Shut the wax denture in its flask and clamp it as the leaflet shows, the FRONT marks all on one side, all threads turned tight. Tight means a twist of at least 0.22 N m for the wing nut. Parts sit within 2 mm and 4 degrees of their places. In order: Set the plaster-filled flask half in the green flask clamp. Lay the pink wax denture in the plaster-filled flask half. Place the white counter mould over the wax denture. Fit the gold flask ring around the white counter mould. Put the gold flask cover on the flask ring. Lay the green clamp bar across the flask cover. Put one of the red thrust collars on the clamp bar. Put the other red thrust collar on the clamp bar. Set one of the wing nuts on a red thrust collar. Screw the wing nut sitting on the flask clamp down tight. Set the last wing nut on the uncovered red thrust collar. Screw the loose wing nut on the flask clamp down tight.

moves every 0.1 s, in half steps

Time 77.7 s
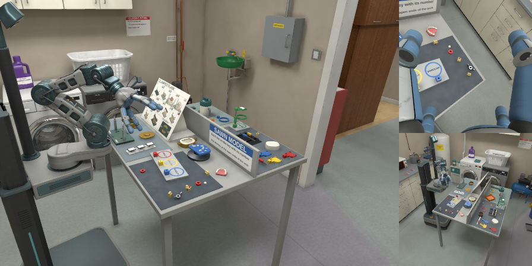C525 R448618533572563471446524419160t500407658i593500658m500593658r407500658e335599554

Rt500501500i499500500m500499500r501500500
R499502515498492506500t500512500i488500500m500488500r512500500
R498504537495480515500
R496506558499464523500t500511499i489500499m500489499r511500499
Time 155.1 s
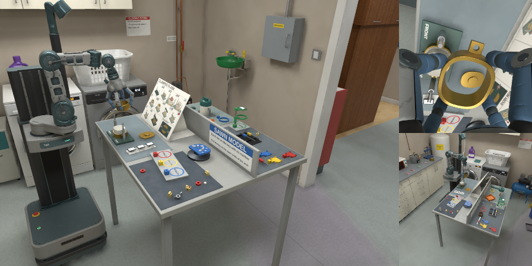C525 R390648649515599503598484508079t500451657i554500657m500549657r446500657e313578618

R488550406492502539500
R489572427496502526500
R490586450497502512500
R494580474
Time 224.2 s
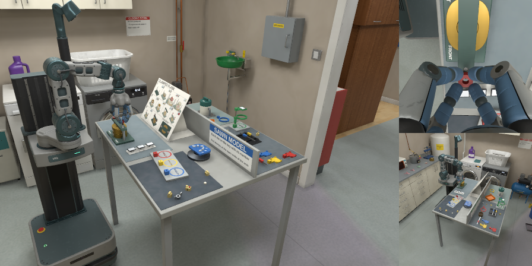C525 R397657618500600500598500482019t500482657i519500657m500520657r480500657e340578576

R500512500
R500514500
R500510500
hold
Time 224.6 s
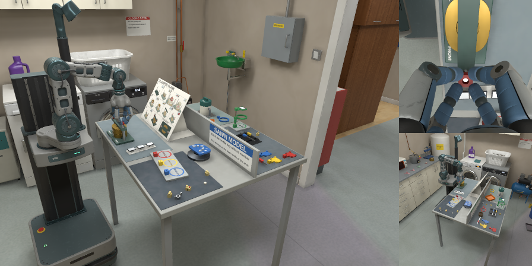C525 R397660618500600500598500482019t500482657i519500657m500520657r480500657e341578576

hold
hold
R500512500
R500524500
R500530500
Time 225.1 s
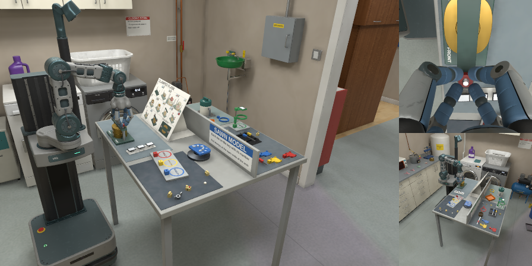C525 R397663618500600500598500482019t500482657i519500657m500520657r480500657e341578576

R500526500
R499516498
R499506498500500500500
hold
R500502500
hold
Rt500501500m500499500r501500500
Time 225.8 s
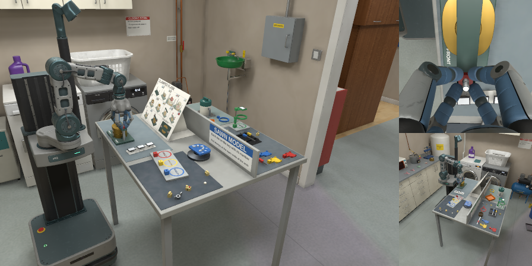C525 R397666618500600500598500482019t500482658i520500657m500521658r480500657e342578577

Rt500501500i501500500m500501500r501500500
Rt500498500i502500500m500502500r498500500
Rt500495500i505500500m500505500r495500500
Rt500491500i507500500m500507500r492500500
Rt500491500m500508500r491500500
Rt500492500m500507500r492500500
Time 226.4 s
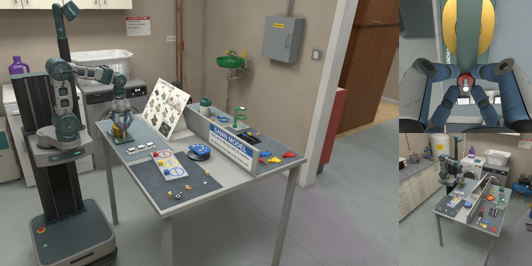C525 R397666618500600500598500482035t500474657i525500657m500527657r473500657e342578577

Ri503500500m500502500r499500500
R500488500t500499500i505500501r501500500
R502468499t500501500
R519450491499498487500t500502500i502500500
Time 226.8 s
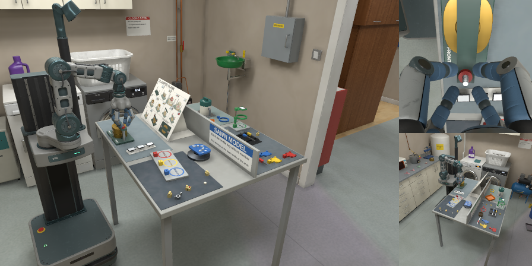C525 R398662618501600500598499482038t500471657i529500657m500528657r472500657e342578576

R543442479500496471500i499500500
R563446468502494455500
R577460461501492442500
R583472455501492438500
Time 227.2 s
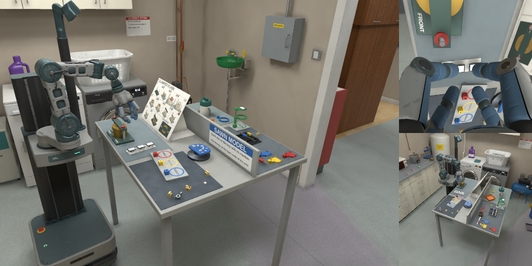C525 R413652611534594502593467486036t500473657i528500657m500528657r472500657e334579570

R588478454497492443500
R580484458497494451500
R562490470496496462500
R539494480497498472500
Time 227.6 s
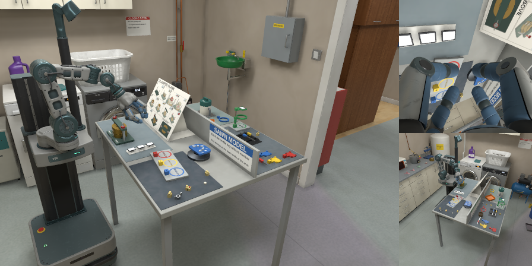C525 R428648603561579503579439491036t500473657i527500657m500528657r472500657e330579566

R517496490
hold
hold
hold
B502500500
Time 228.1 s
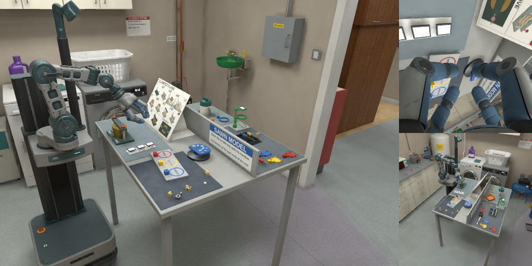C525 R430648603564577502577436491036t500473657i527500657m500528657r472500657e329579566

B507500499
B515500498
R502502499 B524500496
B531500495
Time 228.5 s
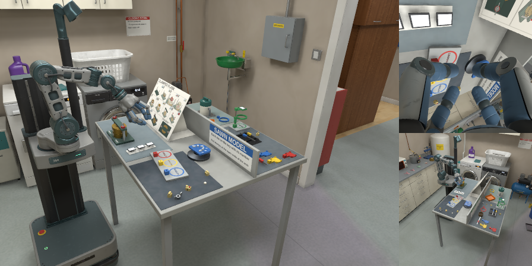C525 R433648597564577502577436491036t500473657i527500657m500528657r472500657e333579561

B538500494
B545500493
B551500493
R501500498 B557499492
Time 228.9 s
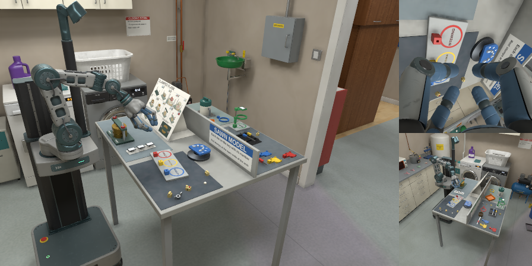C525 R446648576564577501576436489036t500473657i527500657m500528657r472500657e343579544

B561499491
B565499492
B567500493
B569500492
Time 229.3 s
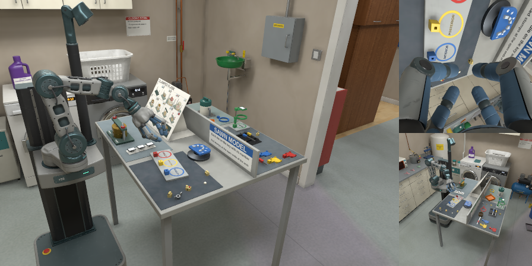C525 R461648549564577499576436487036t500473657i527500657m500528657r472500657e357579520

B570499490
B570499489
B569499491
B567499492
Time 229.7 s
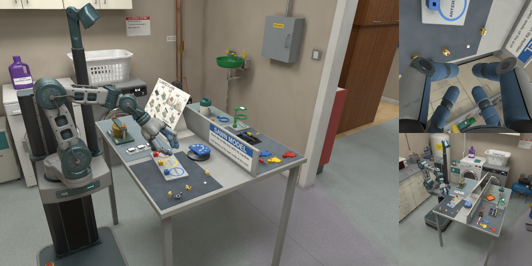C525 R477648518564577497576437485036t500473657i527500657m500528657r472500657e372579493

B564499492
B560500493
B556500494
B551500493
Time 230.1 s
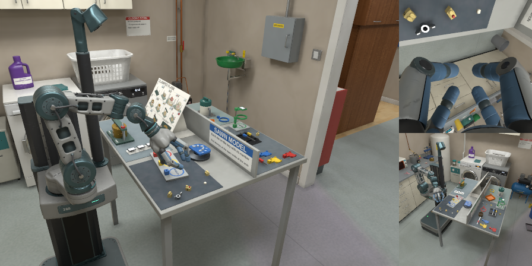C525 R489648493564577496575437483036t500473657i527500657m500528657r472500657e385579469

B544500493
B537500495
B530500496
B523500497
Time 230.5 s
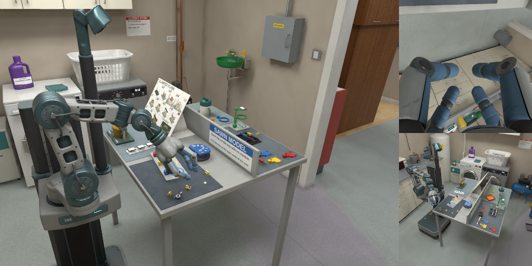C525 R496648477564577495575437482036t500473657i527500657m500528657r472500657e392579454

B515500497
hold
hold
hold
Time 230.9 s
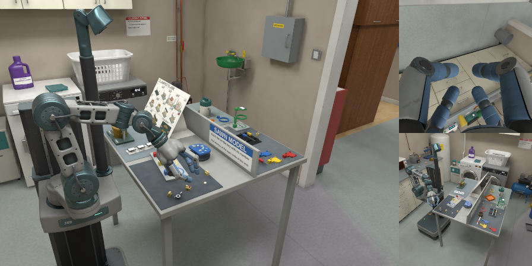C525 R497648475564577494575436482036t500473657i527500657m500528657r472500657e394579450

hold
hold
hold
R492512515498494514500t500502500i498500500m500497500r502500500
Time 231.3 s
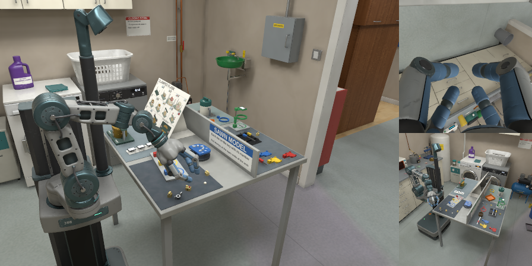C525 R497648475563577495576437482036t500473657i527500657m500528657r472500657e394579450

R483526530496488530500t500504499i493500498m500494498r506500498
R477542549493482546500t500502500i498500500m500498500r502500500
R471556558492476553500t500506498i490500496m500490496r510500496
R471566558494474558500t500499501i501500501m500502501r498500501
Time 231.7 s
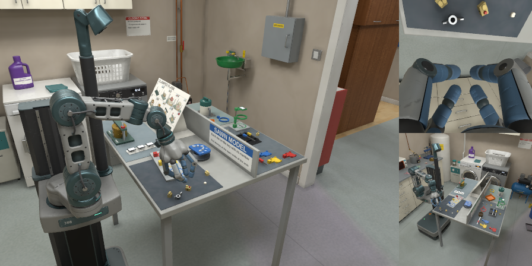C525 R492657484539592497592461495028t500476657i523500656m500523656r477500656e404578457

R472572552497476560500i503500501m500502501r498500501
R477578543500480553500
R483584534502484539500
R489574521503490521500
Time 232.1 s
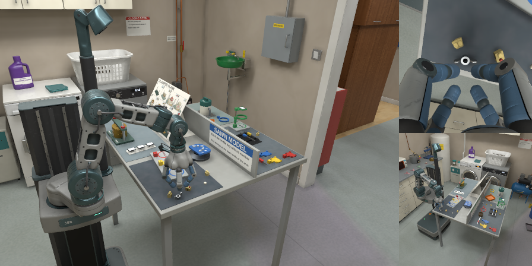C525 R486676494502600500599499511031t500475658i525500657m500525657r475500657e422581467

R495554507501496508500
R498528500
R500510500
hold
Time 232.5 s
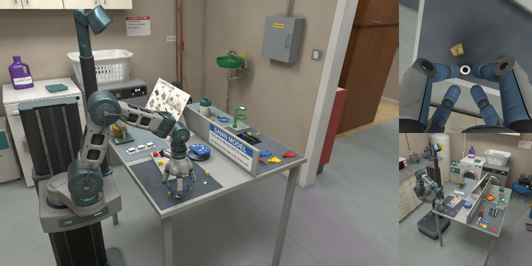C525 R486681495500600500599500511031t500475658i525500657m500525657r475500657e427583469

hold
R498516500
R498534500
R500542500
R500538500
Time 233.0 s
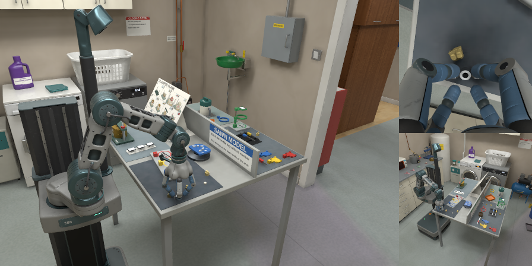C525 R485687495500600500599500511031t500475658i525500657m500525657r475500657e429584470

R498522500
Rt500505500i496500501m500496501r504500501
R500502502i496500500
R498502502i496500500m500496500r504500500
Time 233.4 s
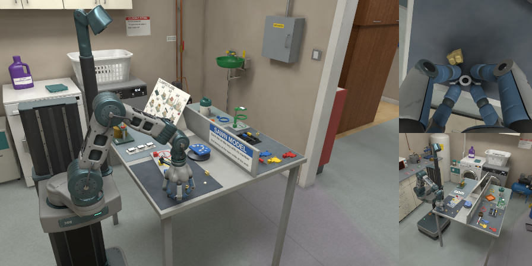C525 R485689495500600500599500511026t500478658i523500658m500523658r477500658e430584470

R496502501t500503499i495500498m500495498r505500498
R495502503t500506497i490500496m500490496r510500496
Rt500507497i489500495m500489495r510500495
Rt500504498i494500497m500494497r506500497
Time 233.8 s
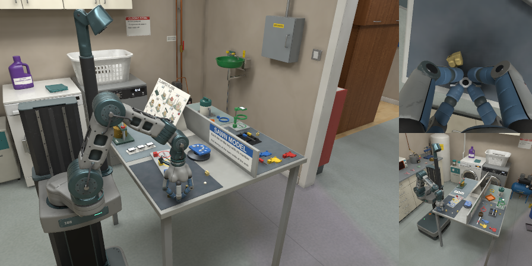C525 R485690495500600500599500511015t500483656i517500656m500517656r483500656e430584471

Rt500504498i494500497m500494497r506500497
Rt500505498i492500497m500493497r507500497
Ri492500496m500492496r508500496
hold
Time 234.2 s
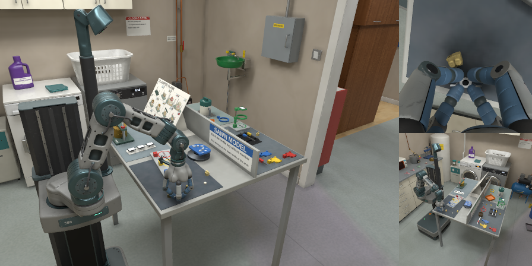C525 R485690495500600500599500511015t500483656i517500656m500517656r483500655e430584471

Ri492500496
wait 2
Rt500502499i496500498m500496498r504500498
Rt500501500i501500500m500501500r500500501
Rt500498500i502500500m500502500r498500500
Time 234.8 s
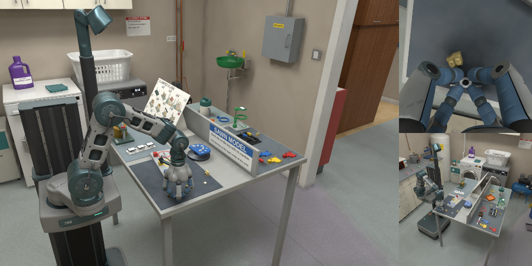C525 R485690495500600500599500511016t500483656i518500656m500517656r483500656e430584471

Rt500496500i504500500m500504500r496500500
hold
Rt500497500i502500500
R498500500
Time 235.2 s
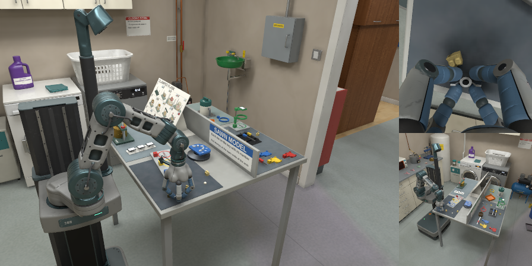C525 R485690495500600500599500511022t500480655i521500656m500521656r479500656e430584471

Rt500497501
R498490500
R498472500
R500460500t500498501
R500458500t500498501i502500501m500502501r498500501
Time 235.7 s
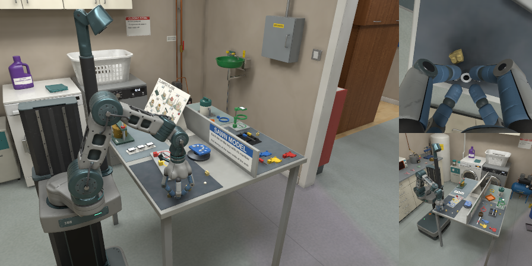C525 R484685495500600500599500511025t500477657i521500656m500521656r479500656e428583470

R500470500i503500501m500503501r497500501
R500486500t500498500r496500501
Ri503500501m500503501r497500501
R500500500t500499500
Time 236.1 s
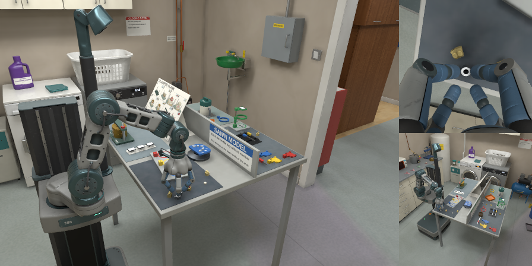C525 R485681495500600500599500511030t500475657i524500657m500524657r476500657e426582469

hold
R500502500
R502518500502498500500
R502534500
R502542498
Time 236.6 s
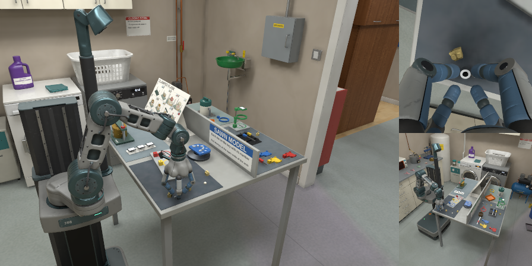C525 R485684495500600500599500512031t500475657i525500657m500525657r475500657e428583469

R500538498
R500522500
R500508500
Rt500498501
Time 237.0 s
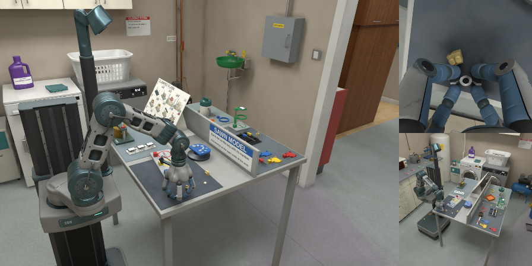C525 R485689495500600500599500512030t500476657i525500657m500525657r475500657e430584470

Rt500503501i496500500m500496500r504500500
hold
Rt500504500i496500500m500496500r504500500
Rt500505500i495500500m500496500r504500500
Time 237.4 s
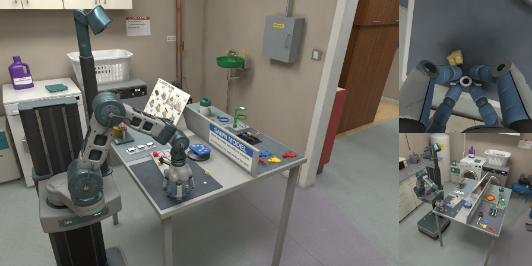C525 R485689495500600500599500512023t500479657i521500657m500521657r479500657e430584470

Rt500505500m500496500r504500500
Rt500505500i495500500m500496500r504500500
Rt500505500i495500500m500496500r504500500
Rt500499500i499500500m500501500r504500500
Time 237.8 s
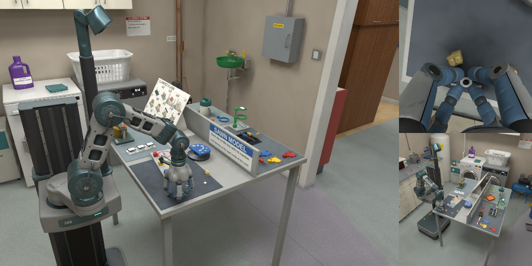C525 R485689495500600500599500512016t500483658i518500658m500519658r482500657e430584470

R500502500t500502499i497500499m500497499r502500499
Rt500505497i492500496m500492496r507500496
Rt500509496i488500494m500487494r510500494
Ri487500494r511500494
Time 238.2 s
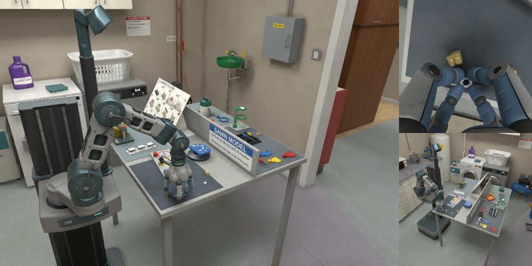C525 R485689495500600501599500512014t500485657i517500657m500518657r484500657e430584470

Ri488500494
hold
hold
R500478500
R500452500500500498500
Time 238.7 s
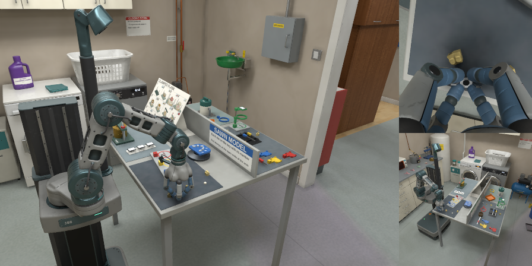C525 R485686495500600501599500512014t500485657i517500657m500518657r484500657e430584470

R504424503501500492500
R507408507502498484500
R512398514503498464500
R517398523506496444500
